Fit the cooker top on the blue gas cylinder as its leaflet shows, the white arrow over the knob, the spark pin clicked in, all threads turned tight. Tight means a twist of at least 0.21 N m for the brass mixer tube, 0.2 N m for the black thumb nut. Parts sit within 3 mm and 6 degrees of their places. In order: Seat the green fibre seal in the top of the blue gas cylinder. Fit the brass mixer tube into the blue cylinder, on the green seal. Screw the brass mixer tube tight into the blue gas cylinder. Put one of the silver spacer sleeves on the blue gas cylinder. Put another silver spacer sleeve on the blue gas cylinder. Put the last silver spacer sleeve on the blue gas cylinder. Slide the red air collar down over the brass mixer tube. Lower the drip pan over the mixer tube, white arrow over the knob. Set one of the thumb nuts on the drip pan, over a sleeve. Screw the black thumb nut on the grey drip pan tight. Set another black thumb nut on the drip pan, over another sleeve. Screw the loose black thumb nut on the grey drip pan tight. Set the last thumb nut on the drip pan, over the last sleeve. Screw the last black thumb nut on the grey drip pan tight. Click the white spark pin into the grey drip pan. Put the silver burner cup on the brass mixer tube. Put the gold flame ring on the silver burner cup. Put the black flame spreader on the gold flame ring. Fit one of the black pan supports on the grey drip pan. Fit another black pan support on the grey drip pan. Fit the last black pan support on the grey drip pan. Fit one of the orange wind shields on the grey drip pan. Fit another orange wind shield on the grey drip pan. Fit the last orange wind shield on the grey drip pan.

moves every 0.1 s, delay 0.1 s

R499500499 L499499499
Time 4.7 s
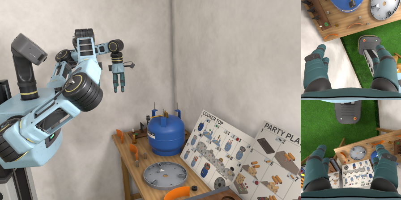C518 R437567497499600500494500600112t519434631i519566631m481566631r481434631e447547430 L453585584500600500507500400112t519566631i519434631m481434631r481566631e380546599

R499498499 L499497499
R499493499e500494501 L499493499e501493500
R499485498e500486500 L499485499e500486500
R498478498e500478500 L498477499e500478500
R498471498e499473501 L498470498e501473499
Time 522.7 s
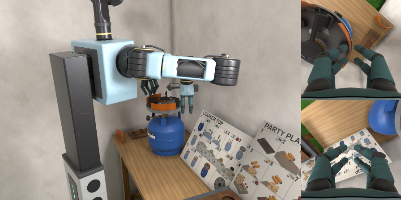C518 R537603531500600505509495599015t519484631i519515631m481515631r481485631e559542455 L491601612503600499419503559014t519515631i519485631m481485631r481515631e415533626

L448526523500478501500
L443539525500476501500
L442547525500474501500
L443550524501474501500
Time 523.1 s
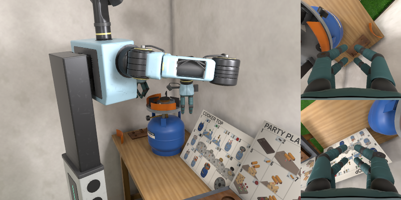C518 R537603532500600505509495599015t519484631i519515631m481515631r481485631e559542455 L473612619502600499407503536014t519515631i519485631m481485631r481515631e398536622

L445553523501474501500
L447555523501474501500
L450559522500473501500
L454561520500473501500
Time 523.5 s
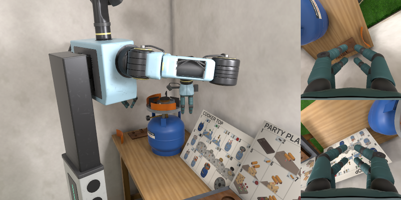C518 R537603532500600505509495599015t519484631i519515631m481515631r481485631e559542455 L457628626502600500401502510014t519515631i519485631m481485631r481515631e390537618

L460564517500474501500
L468564513501476501500
L477559509501479501500e525514510
L486551505501482501500
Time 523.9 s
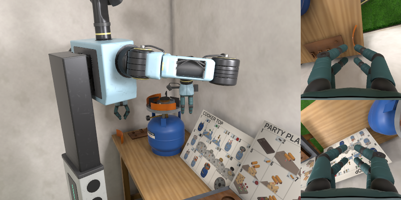C518 R537603532500600505509495599015t519484631i519515631m481515631r481485631e559542455 L444649631500600500402500481014t519515631i519485631m481485631r481515631e390540618

L493538503501487500500
L496528500501491500500
L498516499500495500500
L499507498500497500500
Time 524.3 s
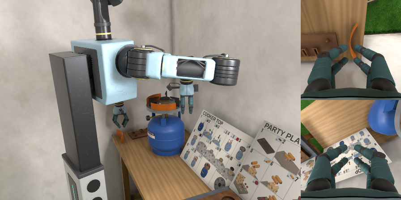C518 R537603532500600505509495599015t519484631i519515631m481515631r481485631e559542455 L442663633500600500406500466014t519515631i519485631m481485631r481515631e398545621

hold
L500499499
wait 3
L500503499t500503500i500497500m500497500r500503500
L500508499
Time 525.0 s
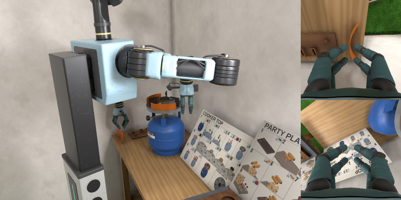C518 R537603532500600505509495599015t519484631i519515631m481515631r481485631e559542455 L442664633500600500406500465014t519515631i519485631m481485631r481515631e399546622

L501514499m500497500
L501518500
L501521500
L500522500
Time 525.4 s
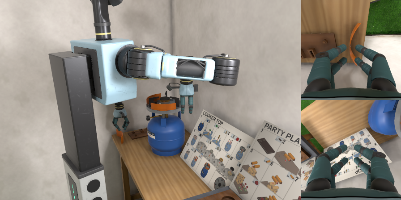C518 R537603532500600505509495599015t519484631i519515631m481515631r481485631e559542455 L442668633500600500406500465020t519518631i519482631m481482631r481518631e404549622

L500519500
L500515499
L500510499
L500506499
